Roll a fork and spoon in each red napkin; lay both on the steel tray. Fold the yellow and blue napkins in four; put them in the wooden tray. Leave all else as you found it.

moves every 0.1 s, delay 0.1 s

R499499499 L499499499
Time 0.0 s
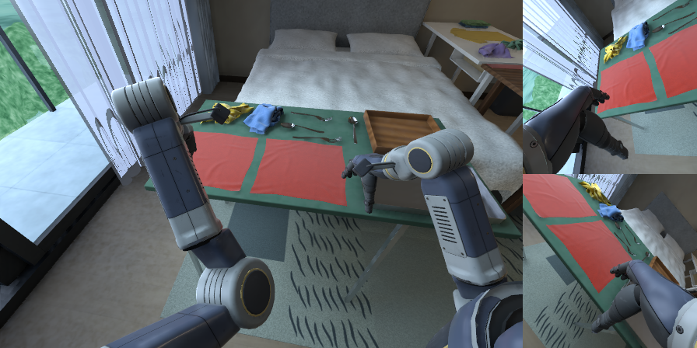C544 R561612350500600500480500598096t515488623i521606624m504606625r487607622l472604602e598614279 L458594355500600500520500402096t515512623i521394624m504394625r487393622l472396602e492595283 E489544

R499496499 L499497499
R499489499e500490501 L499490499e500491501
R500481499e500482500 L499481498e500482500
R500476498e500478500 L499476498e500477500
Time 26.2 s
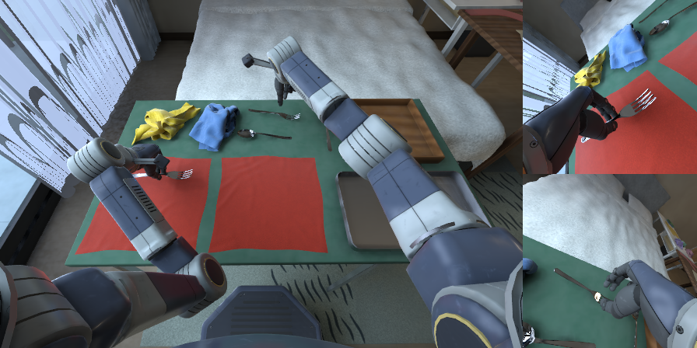C556 R515631414500600500522500597022t515528624i524565626m506565625r490540566l479539560e546582324 L426641343500600500502500400002t514463624i523447625m506446625r490457556l478458551e470628273 E500557

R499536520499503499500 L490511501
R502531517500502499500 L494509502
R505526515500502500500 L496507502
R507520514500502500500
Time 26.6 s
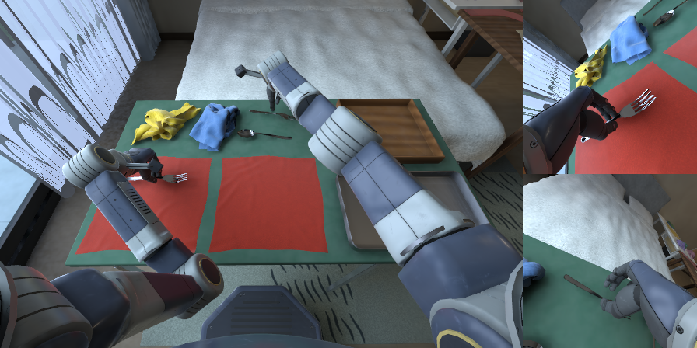C556 R511640417499600503522498597022t515528624i524565626m506565625r490540566l479539560e536579323 L423645343500600500502500400002t514463624i523447625m506446625r490457556l478458551e468629273 E500557

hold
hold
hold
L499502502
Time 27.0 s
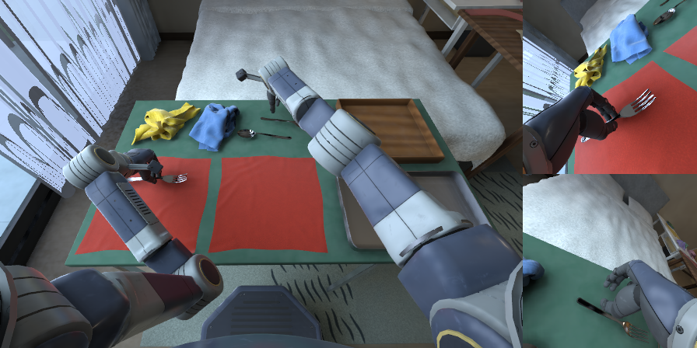C556 R511641417499600504522497597022t515528624i524565626m506565625r490540566l479539560e536580323 L423645343499600500502500400002t514463624i523447625m506446625r490457556l478458551e468629272 E500557

hold
R506509512497502499500
R507509512 Lt502486495
R509509511497502499500
R513511508496503498500 L499503501
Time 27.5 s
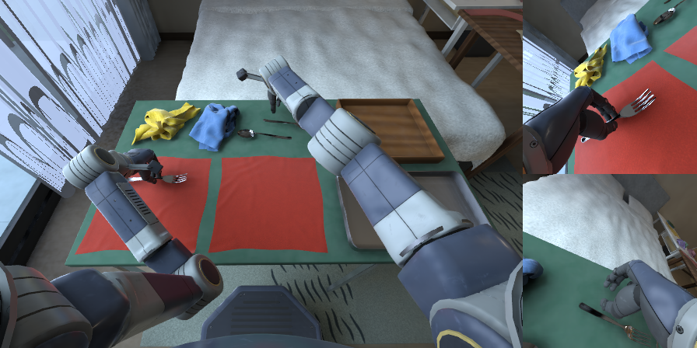C556 R512641417499600502523498597022t515528624i524565626m506565625r490540566l479539560e537580323 L423645343499600500502500400002t514463624i523447625m506446625r490457556l478458551e468629272 E500557

R515511506496503498500
R514510504496502498500 L500503502500500499500
R514508502
R512507502497501499500e536516498 L499503502i499506498
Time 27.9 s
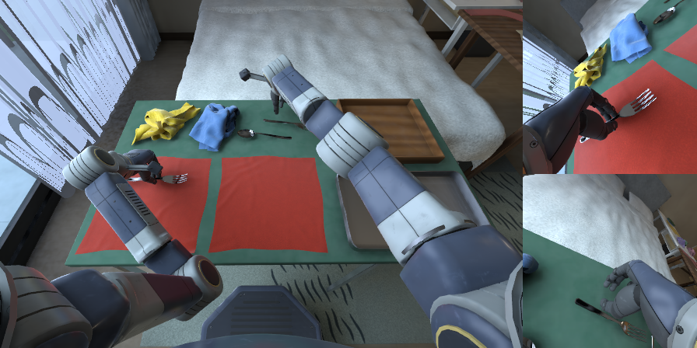C556 R515641415501600500523500597022t515528624i524565626m506565625r490540566l479539560e543584323 L423645343500600500502500400000t515457622i523450625m506449624r490457556l478458551e468629272 E500557

R510507501 Li499505498
R508506501497500500500 L499503502
R508506501 L499504501
R506505501 Lt502492497
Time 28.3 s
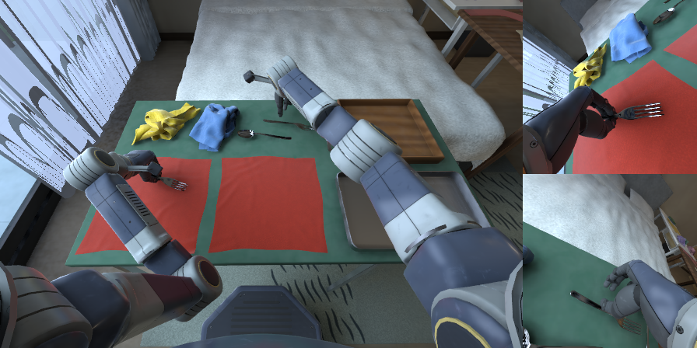C556 R519641412501600497523502597022t515528624i524565626m506565625r490540566l479539560e549587322 L422646343500600500502500400000t515457622i523450625m506449624r490457556l478458551e468629271 E500557

R505505501 L499503502e499504490
R504506501 L499503502
R502506502500499500500 L499504502
R503506503
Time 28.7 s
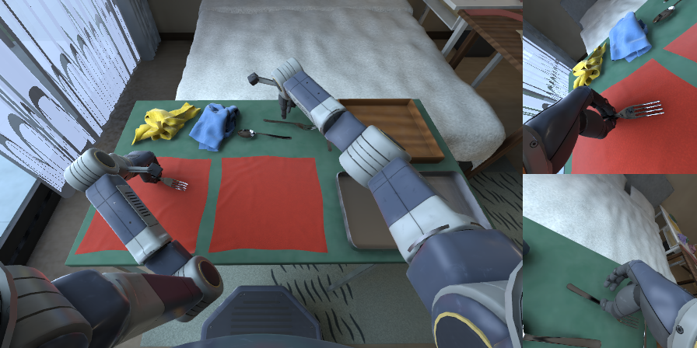C556 R521642410501600497523503597022t515528624i524565626m506565625r490540566l479539560e554590321 L422647342500600500502500400000t515457622i523450625m506450624r490457556l478458551e468629271 E500557

R502506503 L500503502
R501506503499500500500
hold
L499502502
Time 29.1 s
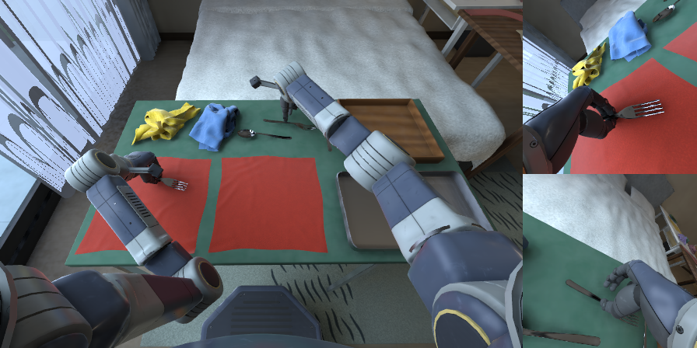C556 R523643408501600497523503597022t515528624i524565626m506565625r490540566l479539560e555591321 L422647342500600500502500400000t515457622i523450625m506450624r490457556l478458551e468629271 E500557

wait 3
R499503506
R499504507
R499504507
hold
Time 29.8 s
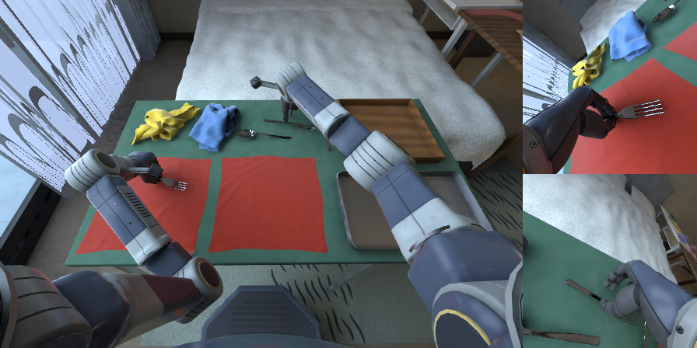C556 R522644409501600496523503597022t515528624i524565626m506565625r490540566l479539560e555591321 L422647342500600500502500400000t515457622i523450625m506450624r490457556l478458551e468629271 E500557

hold
Lt501493498i499503499m500502499r500500501l500500501
Lt501500500i500497500m500497500r500500503
Lt500509501i501489501m500490501r500502505l501502505
Lt500513502i502487501m500488502r500502506l501502507
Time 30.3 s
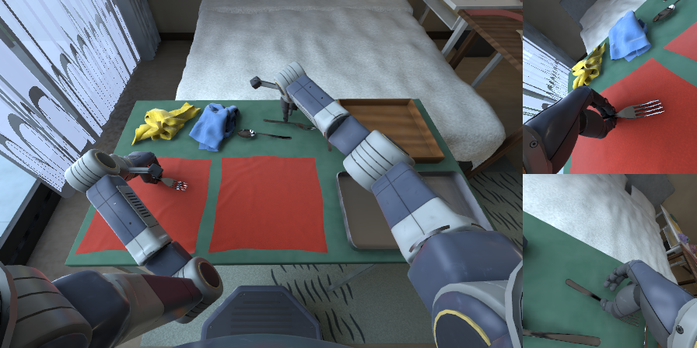C556 R523644409501600497523503597022t515528624i524565626m506565625r490540566l479539560e555591321 L422647342500600500502500400000t515459623i524446625m506446624r490457559l478459553e468629271 E500557

Li500490501l501502506
Ll500501504
Lm500498500r500500502l500500502
Lr500500502
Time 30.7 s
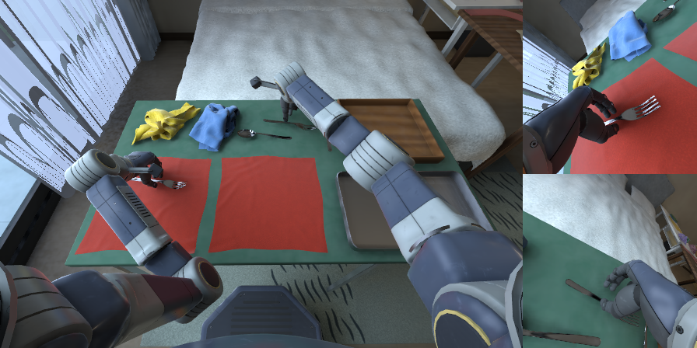C556 R523644409501600497523503597022t515528624i524565626m506565625r490540566l479539560e555591321 L422647342500600500502500400019t515470624i524436626m506436625r490459564l478461559e468629271 E500557

Lr500500502
hold
Lr500501501
Lr500501501
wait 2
L499497502
L499492502
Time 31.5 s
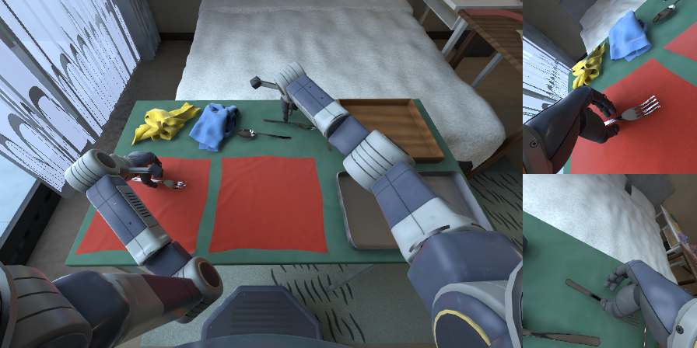C556 R523644409501600497523503597022t515528624i524565626m506565625r490540566l479539560e555591321 L422647342500600500502500400020t515470625i524436626m506436625r490460566l478461560e468629272 E500557

L500486502
L501482503
L502478505
L503475506
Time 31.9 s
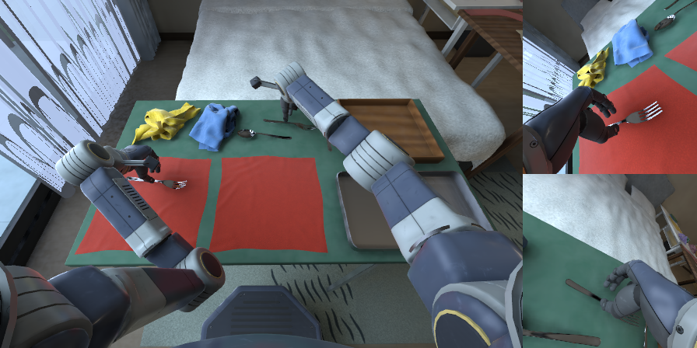C556 R523644409501600497523503597022t515528624i524565626m506565625r490540566l479539560e555591321 L423638343500600500502500400020t515470625i524436626m506436625r490460566l478461560e469627278 E500557

L504474507
L504474508
R499503506 L504477508e505489517
L504481507e505490515
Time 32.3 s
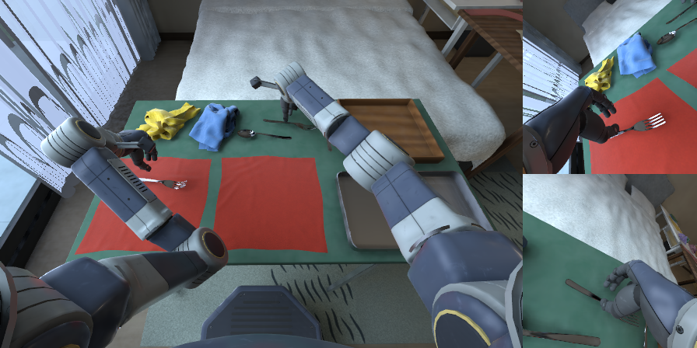C556 R523644409501600497523503597022t515528624i524565626m506565625r490540566l479539560e555591321 L425627345500600500502500400020t515470625i524436626m506436625r490460566l478461560e471622287 E500557

L503485506
L502490505
L501496504
hold
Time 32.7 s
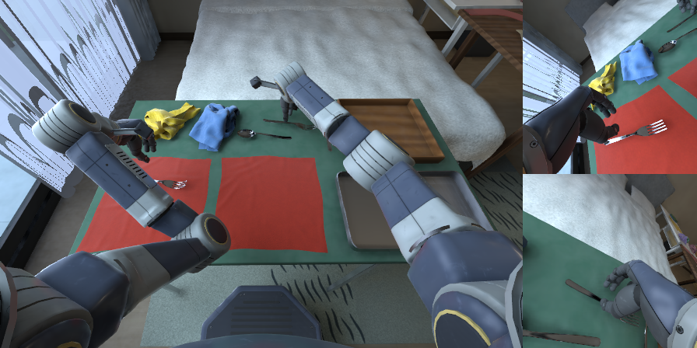C556 R523644409501600497523503597022t515528624i524565626m506565625r490540566l479539560e555591321 L426621347500600500502500400020t515470625i524436626m506436625r490460566l478461560e471619291 E500557

L499501502
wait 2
R500503504
R500504503500500500500
R501504501501500500500
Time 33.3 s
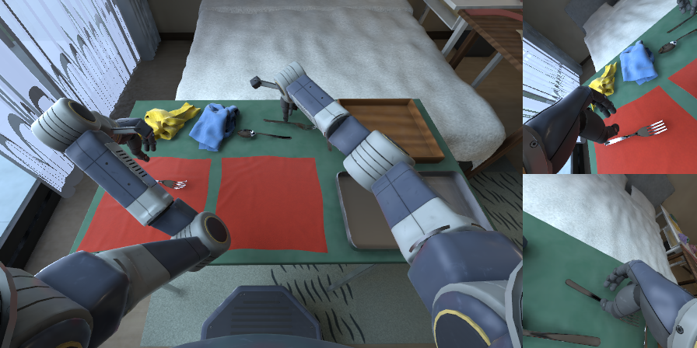C556 R523644408501600497523503597022t515528624i524565626m506565625r490540566l479539560e556591321 L426621347500600500502500400020t515470625i524436626m506436625r490460566l478461560e471619291 E500557

R502504500501499501500
R503505499501500501500
R503506498501500501500
R502508499501500500500
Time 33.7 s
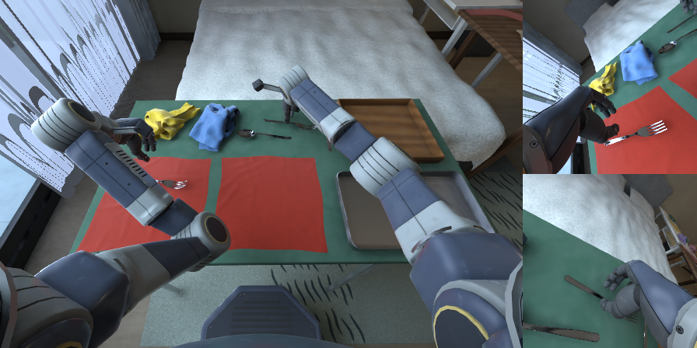C556 R524644406500600499523501597022t515528624i524565626m506565625r490540566l479539560e560595318 L426621347500600500502500400020t515470625i524436626m506436625r490460566l478461560e471619291 E500557

R501509502
R500509503
R500509504
R499508504
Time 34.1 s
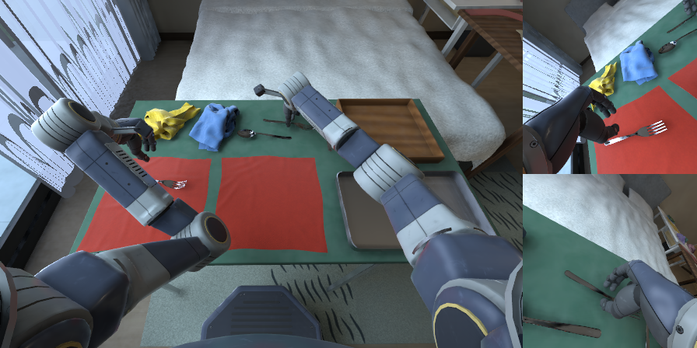C556 R525647405500600500523500597022t515528624i524565626m506565625r490540566l479539560e561597317 L426621347500600500502500400020t515470625i524436626m506436625r490460566l478461560e471619291 E500557

R499506504
hold
hold
Rt500504500i500495500m500496500
Rt500505500i500494500m500495500
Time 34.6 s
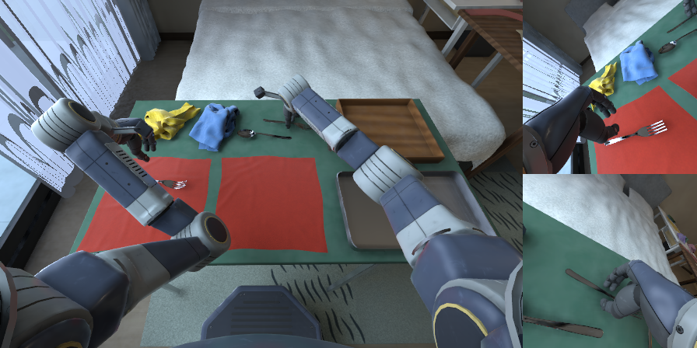C556 R525648405500600500523500597021t515528624i524565626m506565625r490540566l479539560e561597317 L426621347500600500502500400020t515470625i524436626m506436625r490460566l478461560e471619291 E500557

Ri500493500m500495500
Rt500504500i500493499m500495500
Rt500504500i500493499m500495500
Rt500504500i500494500m500495500
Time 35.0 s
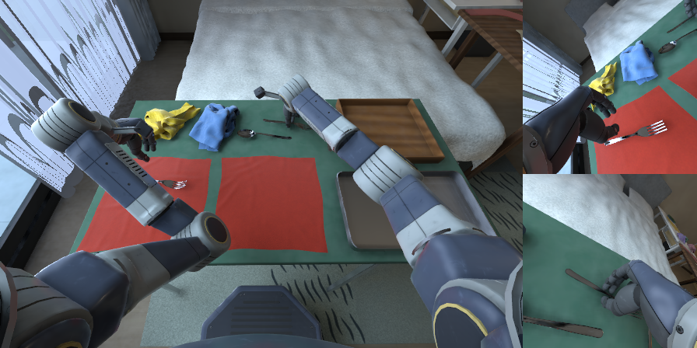C556 R525648405500600500523500597008t515534624i524556625m506558625r490540566l479539560e561597317 L426621347500600500502500400020t515470625i524436626m506436625r490460566l478461560e471619291 E500557

Rt499500500i500498500m500495500
Rt500499500i500501500m500495500
R499504504t500505499i499496499m500499499
Rt501512497i499494498m500498498r500500497l500500498
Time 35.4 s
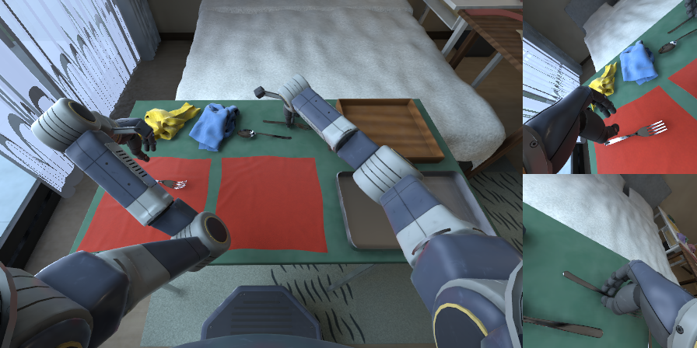C556 R525648405500600500523500597005t515533625i524554626m506553626r490540566l479539560e561597317 L426621347500600500502500400020t515470625i524436626m506436625r490460566l478461560e471619291 E500557

Rt502517495i498492497m500496497
Ri498492497m499495497r500500497l501500497
Ri498491497m499494497r500500497l501501497
Rr500500497
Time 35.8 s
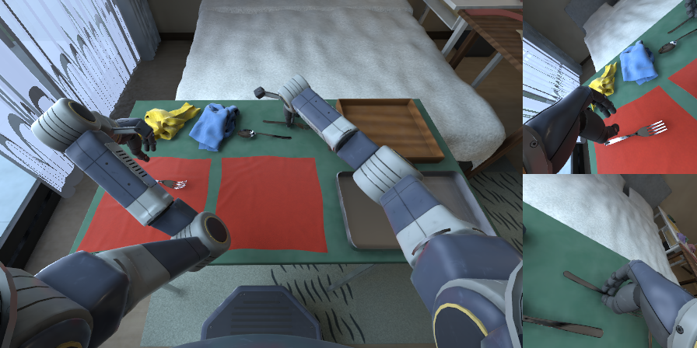C556 R525648405500600500523500597002t515536625i524553626m506554625r490540563l479539557e561597317 L426621347500600500502500400020t515470625i524436626m506436625r490460566l478461560e471619291 E500557

Rt502515495r500500497l500500498
Rr500500497l500500498
hold
Rr500501497l500501498
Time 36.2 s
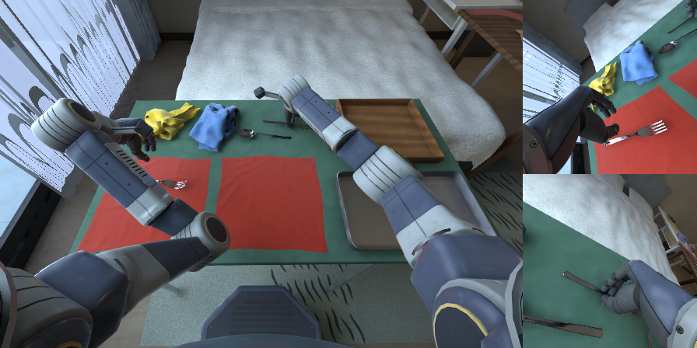C556 R525648405500600500523500597002t515536625i525553626m506554625r490540559l479540554e561597317 L426621347500600500502500400020t515470625i524436626m506436625r490460566l478461560e471619291 E500557

hold
hold
R499499504r500501499l500501498
R499494503
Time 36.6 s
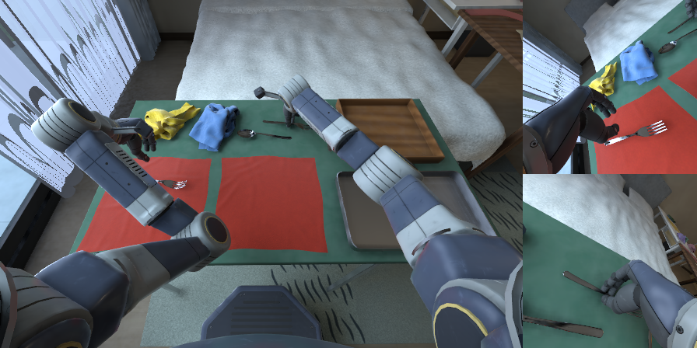C556 R525648405500600500523500597002t515536625i525553626m506554625r490541557l478541552e561597317 L426621347500600500502500400020t515470625i524436626m506436625r490460566l478461560e471619291 E500557

R499491503
R499492503r499501499
R498492503
R498492503
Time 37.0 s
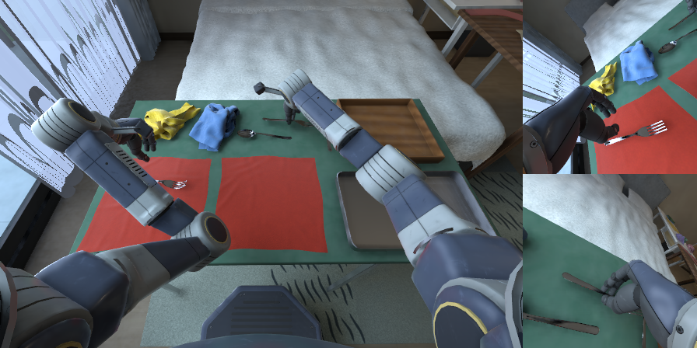C556 R525643404500600500523500597002t515536625i525553626m506554625r490542556l478542551e562596318 L426621347500600500502500400020t515470625i524436626m506436625r490460566l478461560e471619291 E500557

hold
R499501503
hold
hold
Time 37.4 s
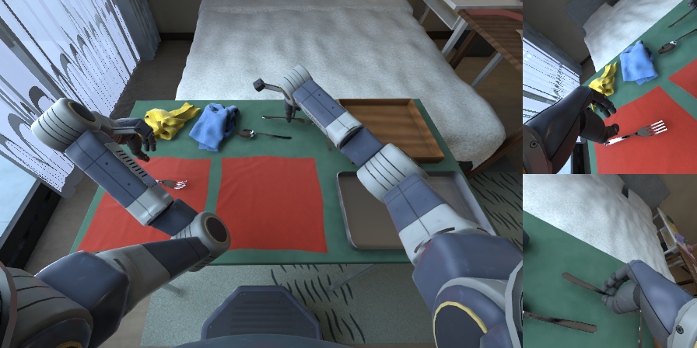C556 R525641404500600500523500597002t515536625i525553626m506554625r490542556l478542551e562596318 L426621347500600500502500400020t515470625i524436626m506436625r490460566l478461560e471619291 E500557

hold
Ri497491496r500501500
R498501502e515504495
R497499497500499500500
R496496491
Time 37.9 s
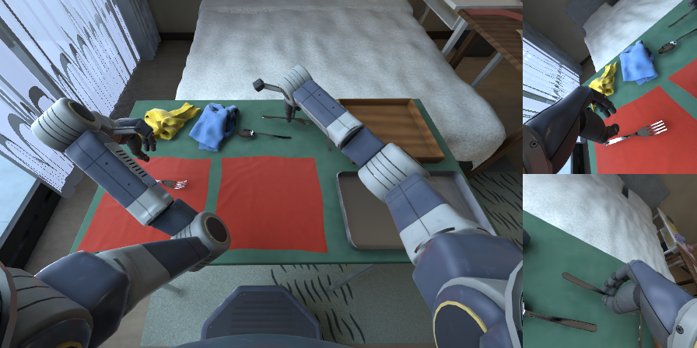C556 R524640403500600500522500597002t515536625i524552626m506554625r490543556l478542551e564596317 L426621347500600500502500400020t515470625i524436626m506436625r490460566l478461560e471619291 E500557

R495494486499499500500
R493492482500498500500
R492492477
R490494474499498500500
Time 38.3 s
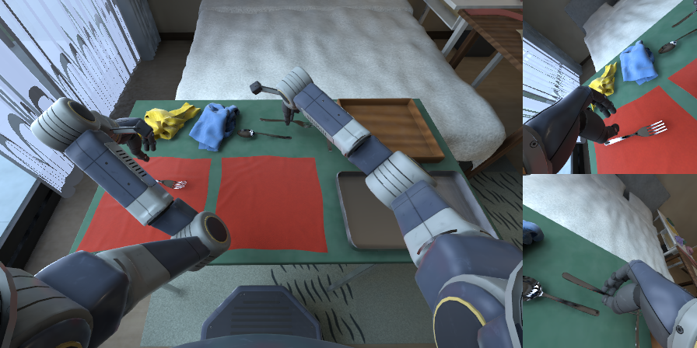C556 R522636394500600501521499598002t515536625i524552626m506554625r490543556l478542551e568600314 L426621347500600500502500400020t515470625i524436626m506436625r490460566l478461560e471619292 E500557

R489497473499498500500
R489500473499498500500e514513486
R489502472499497500500e512512486
R489503472499497500500e510513485
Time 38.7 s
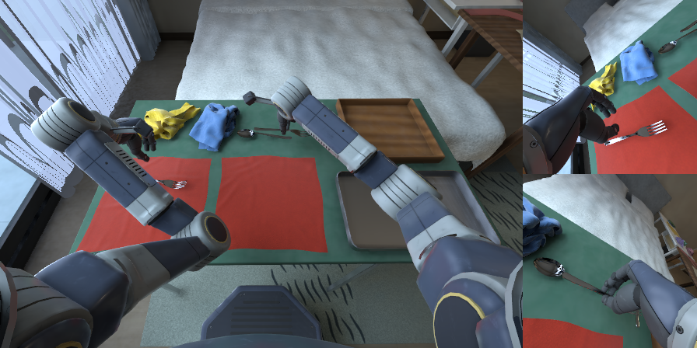C556 R517635381500600500517500599002t515536625i524552626m506554625r490543556l478542551e572605310 L426621347500600500502500400020t515470625i524436626m506436625r490460566l478461560e471619292 E500557

R488503472t503516495m500495498e507514485
R488503472499498500500e506514486
R488504472499497500500e505513486
R489504472500497500500e504512487
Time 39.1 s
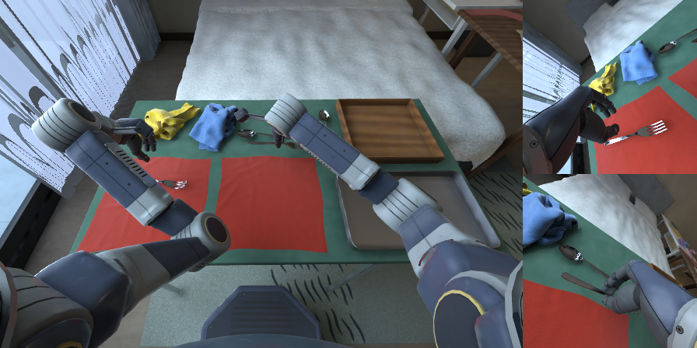C555 R513636367500600500514500599002t515536625i524553626m506555626r490543556l478542551e573610305 L426621347500600500502500400020t515470625i524436626m506436625r490460566l478461560e471619292 E500557

R489503472500497500500
R489505472
R490508473499498500500
R491511476
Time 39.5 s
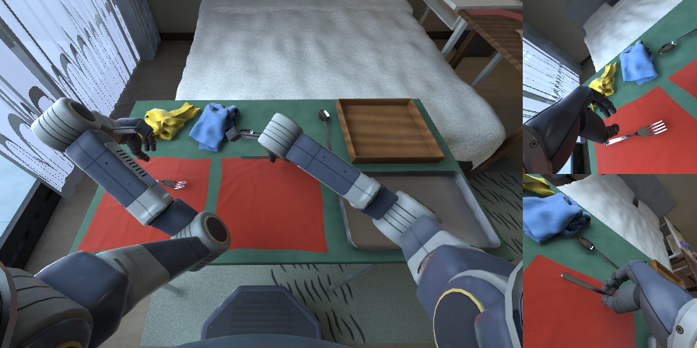C555 R508637354499600500510500599002t515536625i524553626m506555626r490543556l478542551e573615300 L426621347500600500502500400020t515470625i524436626m506436625r490460566l478461560e471619292 E500557

R492513480
R494513484499499500500
R496511489e502506490
R497507494
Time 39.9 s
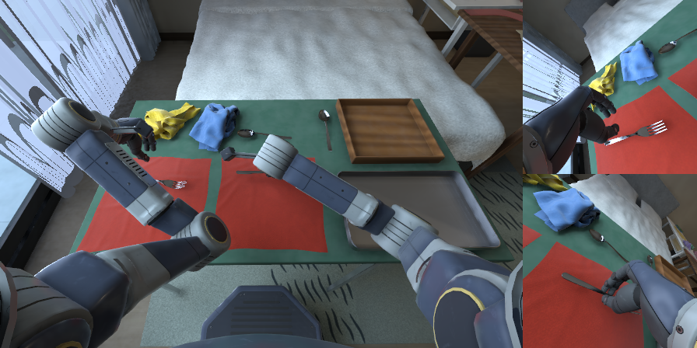C555 R506642346499600500509500600002t515536625i524553626m506555626r490543556l478542551e573618296 L426621347500600500502500400020t515470625i524436626m506436625r490460566l478461560e471619292 E500557

hold
R499503501
Rt504516494m499494497
hold
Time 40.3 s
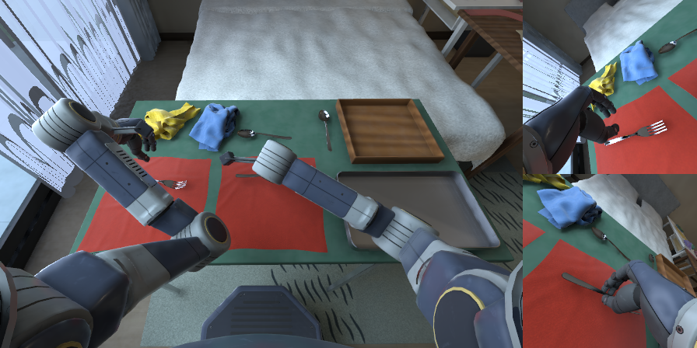C555 R506642345499600500509500600002t515536625i524553626m506555626r490543556l478542551e573618296 L426621347500600500502500400020t515470625i524436626m506436625r490460566l478461560e471619292 E500557

hold
R499503502
R499505501500500499500
R500507501
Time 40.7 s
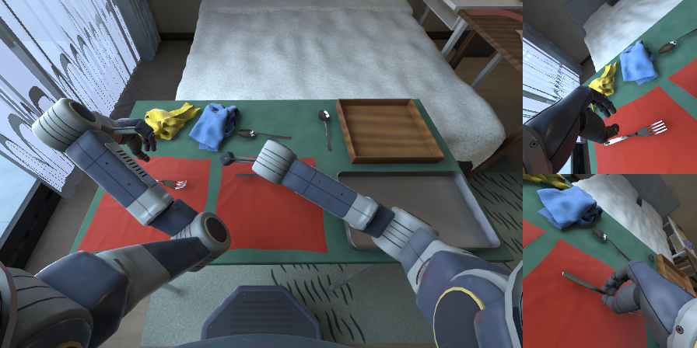C555 R506643345500600500509500600002t515536624i524553626m506555626r490543556l478542551e573618296 L426621347500600500502500400020t515470625i524436626m506436625r490460566l478461560e471619292 E500557

R500508501
R499508501
R499508501
R500507502
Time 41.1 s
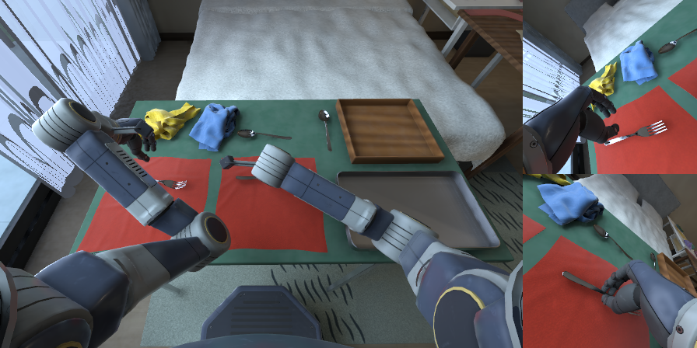C555 R506646345500600500509500600002t515536624i524553626m506555626r490543556l478542551e573619294 L426621347500600500502500400020t515470625i524436626m506436625r490460566l478461560e471619292 E500557

R500505502501500499500
hold
hold
R499502501
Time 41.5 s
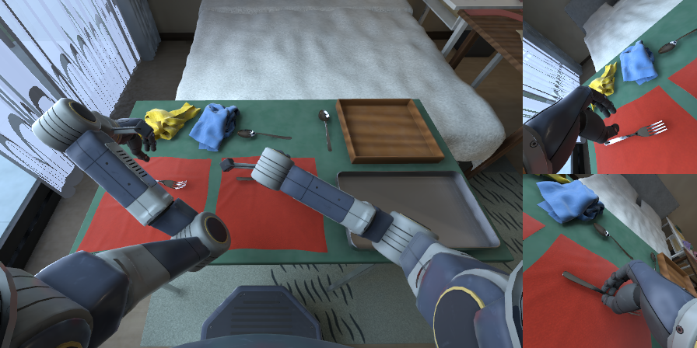C555 R506647345501600501509499600002t515536624i524553626m506555626r490543556l478542551e573620294 L426621347500600500502500400020t515470625i524436626m506436625r490460566l478461560e471619292 E500557

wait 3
Rt501508498i499495499m500497499
Rt499500500i500499500m500499500
Rt500498500i500501500m500502500
Rt500498500i500503500m500503500
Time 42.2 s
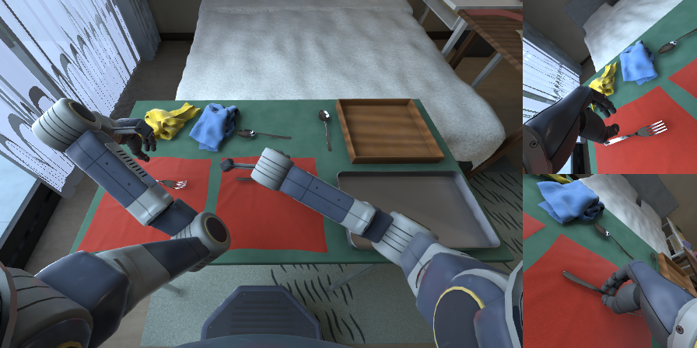C555 R506647345501600501509499600004t515535625i524554626m506555626r490543556l478542551e573620294 L426621347500600500502500400020t515470625i524436626m506436625r490460566l478461560e471619292 E500557

Rt501497500i500505500m500504500
Rt500493500i500511500m500508500r500499502l500499501
Rt500495499i499509499m500508499r500500504l501498505
Rr500499504l500499504
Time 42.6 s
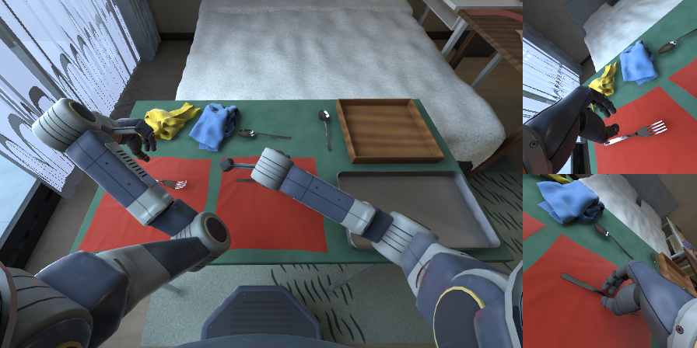C555 R506647345501600501509499600017t515530625i524562626m506562626r490542557l478541551e573620294 L426621347500600500502500400020t515470625i524436626m506436625r490460566l478461560e471619292 E500557

Rt500499500r500497504l501498504
Ri500501500r500498504l501499504
Rr500498504l501500504
Rr500500502
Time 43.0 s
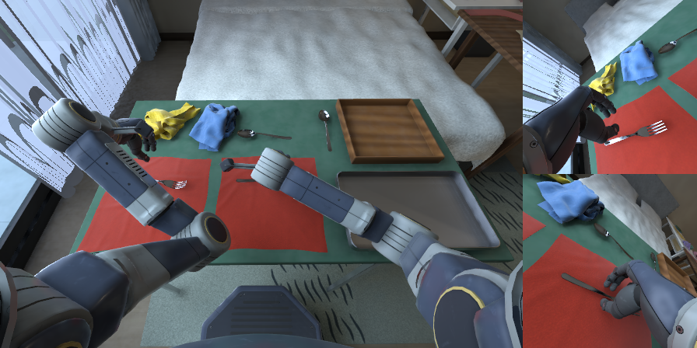C555 R506647345501600501509499600022t515528624i523565625m506566625r490540563l479539557e573620294 L426621347500600500502500400020t515470625i524436626m506436625r490460566l478461560e471619292 E500557

Rr500500502
Rl500500501
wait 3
Rr500500501
hold
hold
R499499502
R499495502
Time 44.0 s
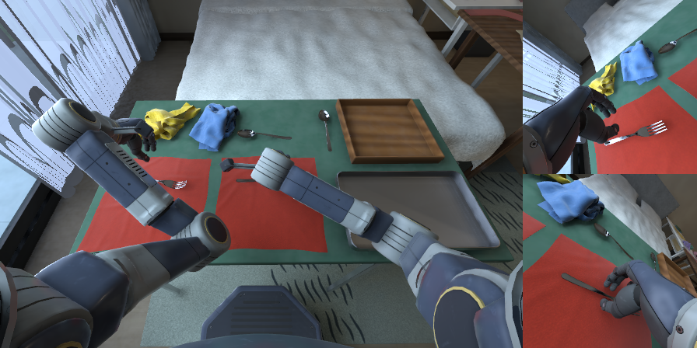C555 R506647345501600501509499600022t515528625i523565625m506566625r490540566l479539560e573620294 L426621347500600500502500400020t515470625i524436626m506436625r490460566l478461560e471619292 E500557

R499490502
R499487501
R500486502
R500487502
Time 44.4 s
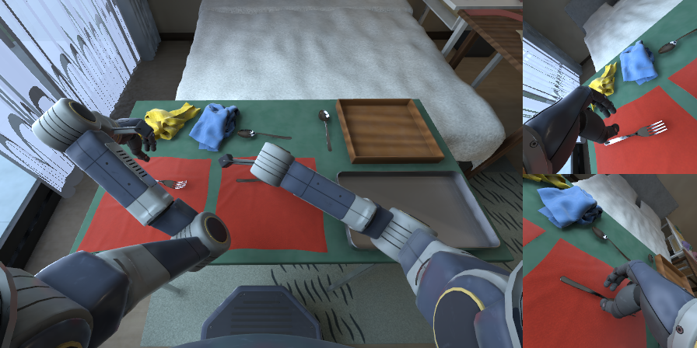C555 R506641345501600501509499600022t515528625i523565625m506566625r490540566l479539560e572618296 L426621347500600500502500400020t515470625i524436626m506436625r490460566l478461560e471619292 E500557

R499490502e500496505
R499493501e501497504
R499497501
hold
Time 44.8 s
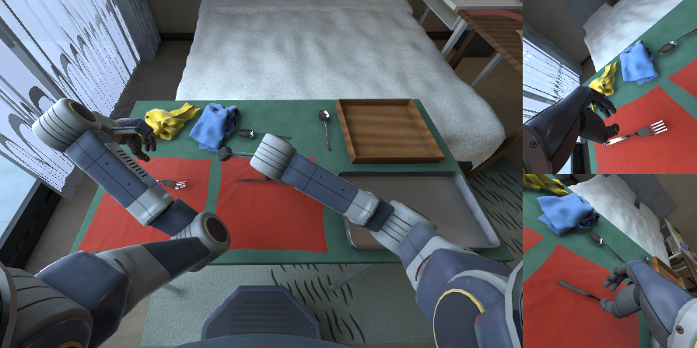C555 R506636345501600501509499600022t515528625i523565625m506566625r490540566l479539560e572616299 L426621347500600500502500400020t515470625i524436626m506436625r490460566l478461560e471619292 E500557

hold
R500502502
B501500500
B508500500
B521500500
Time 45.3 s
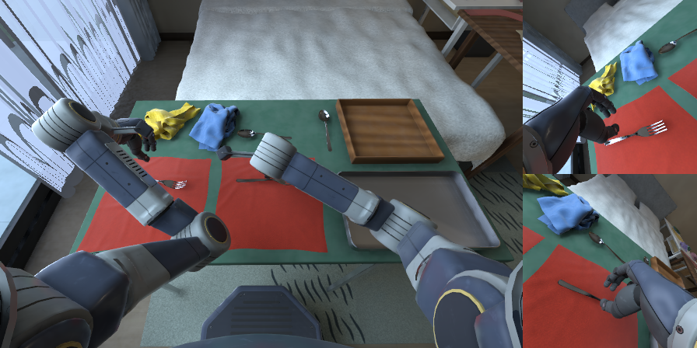C555 R506636345501600501509499600022t515528625i523565625m506566625r490540566l479539560e572616300 L426621347500600500502500400020t515470625i524436626m506436625r490460566l478461560e471619293 E500557

L500503504 B535500500
B545500500
B548500500
B544500500
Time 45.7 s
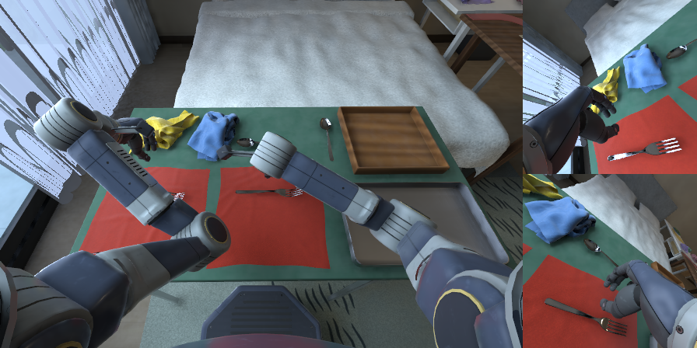C555 R506637346501600501509499600022t515528625i523565625m506566625r490540566l479539560e572616302 L426622348500600500502500400020t515470625i524436626m506436625r490460566l478461560e471619295 E500557

B535500500
B522500500
hold
hold
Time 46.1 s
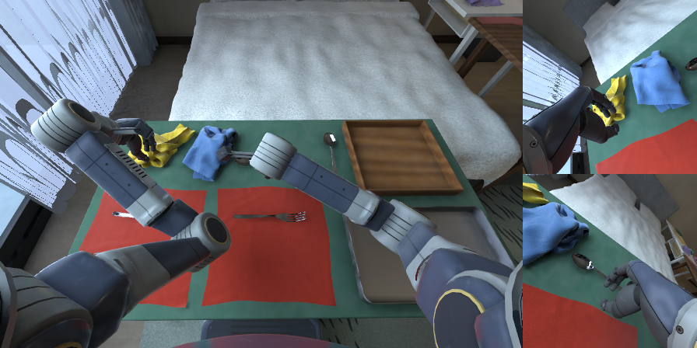C556 R506637344501600500509500600022t515528625i523565625m506566625r490540566l479539560e572616297 L426622346500600500502500400020t515470625i524436626m506436625r490460566l478461560e471619290 E500557

hold
hold
hold
hold
